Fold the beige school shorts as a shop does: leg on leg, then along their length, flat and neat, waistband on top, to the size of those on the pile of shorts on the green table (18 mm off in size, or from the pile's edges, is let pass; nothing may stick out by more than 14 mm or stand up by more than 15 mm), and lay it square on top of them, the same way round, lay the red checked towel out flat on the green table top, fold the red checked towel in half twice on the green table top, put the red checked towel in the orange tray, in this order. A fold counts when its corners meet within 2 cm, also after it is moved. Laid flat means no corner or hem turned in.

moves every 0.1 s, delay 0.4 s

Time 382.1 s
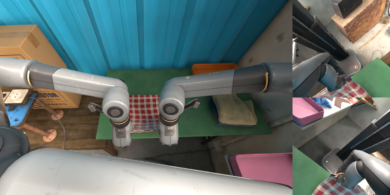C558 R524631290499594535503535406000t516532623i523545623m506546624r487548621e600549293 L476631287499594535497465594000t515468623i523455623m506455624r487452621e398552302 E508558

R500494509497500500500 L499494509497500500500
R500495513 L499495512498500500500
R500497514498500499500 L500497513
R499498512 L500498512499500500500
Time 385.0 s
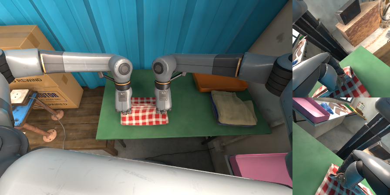C558 R522635321500598518502518402000t516532622i523546623m506546624r487548621e589554299 L473635319500598518497482598000t515468623i523455623m506455624r487452621e402553306 E508558

R499513514 L499513514
R499512514 L499512514
R499511513499500500500 L500511513499500500500
R500509511 L500510512
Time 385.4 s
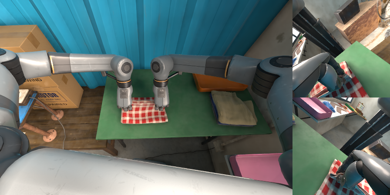C558 R522641329500599516502516401000t516532622i523546623m506546624r487548621e583558301 L473642326500599517497483599000t515468623i523455623m506455624r487452621e405557308 E508558

R500508510 L500508510
R499507508500500500500 L500506508500500500500
R500504504 L500504504
R500501501 L500501501
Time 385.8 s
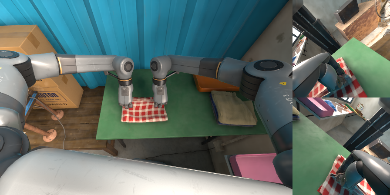C558 R521647335500599514502514401000t516532622i523546623m506546624r487548621e578562302 L472647332500599515497485599000t515468623i523455623m506455624r487452621e409561310 E508558

hold
hold
L500500500
hold
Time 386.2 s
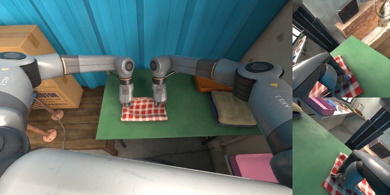C558 R521649337500599514502514401000t516532622i523546623m506546624r487548621e574564302 L472649335500599514497486599000t515468623i523455623m506455624r487452621e412563310 E508558

R500501501 L500501501
R500502502 L500502502
R500504503 L500503503
R500505505 L499504504
R500505505 L499504504
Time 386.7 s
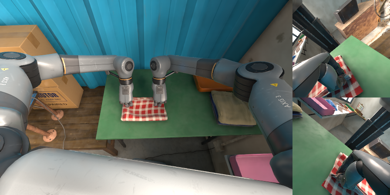C558 R521649337500599514502514401000t516532622i523546623m506546624r487548621e574564302 L472649335500599514497486599000t515468623i523455623m506455624r487452621e412563310 E508558

R500504504 L500504504
R500503503 L500502503
L500501501
hold
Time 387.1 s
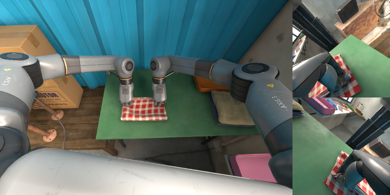C558 R521651339500599514502514401000t516532622i523546623m506546624r487548621e572565303 L472651337500599514497486599000t515468623i523455623m506455624r487452621e413563311 E508558

hold
hold
R500499501t504524491i499488494m500495497r500502501 L500499501t505475490i499512494m500504497r500498500
R500499503t503510497i501506501m500509500r499508501 L500498503t503490496i500495500m500491500r499493500
R500499505t501493501i502521502m500522501r498519501 L500498505t502507500i502477503m500478502r498474502
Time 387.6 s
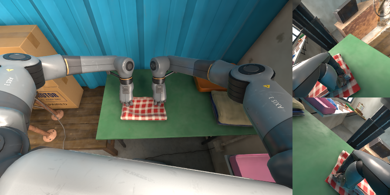C558 R521652340500599514502514401000t516532622i523546623m506546624r487548621e571566303 L472652338500599514497486599000t515468623i523455623m506455624r487452621e413564311 E508558

R500498506t501485501i502526501m500525501r498521500 L500498506499500500500t502515501i502474502m500474503r498475500
R499498506t500482502i502521500m500517500 L500498506t501518502i502478500m500482500r498481500
R500498505t500490501i501513500m500511500r499509499 L500499505t500510501i501488499m500489499r499493498
R500499504i500505500m500505500r499506500 L500499504r500498499
R500499503 L500498503
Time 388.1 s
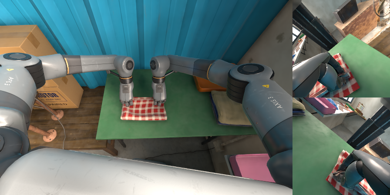C558 R521652342500599514502514401003t517535621i524553625m506555624r487556622e570566303 L472651339500599514497486599002t516465621i524448624m506445624r487443622e414564311 E508558

R500499503 L500498503
R500499503 L500499503
R500499503 L500500503
R500500503 L500500503
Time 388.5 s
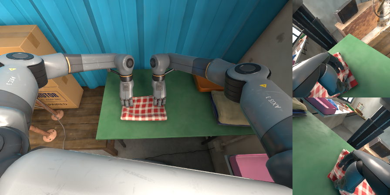C558 R521651344500599514502514401040t517518624i526575625m506574625r485573621e568566303 L472651341500599513497487599040t517482623i526426624m506425624r485425621e415564312 E508558

R500500503 L500499503
R500499503 L500499503
R500499503 L500499503
R500499503 L500500503
